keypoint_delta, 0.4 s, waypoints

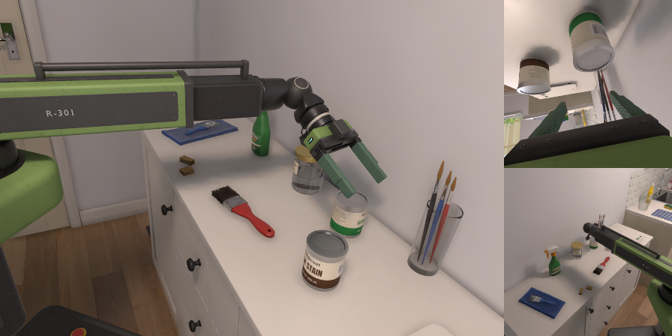R 256 360 624, 54 50 -68, 78 0 62, 96. Camera 515, 3 48 88, 100 -6 0

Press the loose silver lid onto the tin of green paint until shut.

R444475469513457485513457485
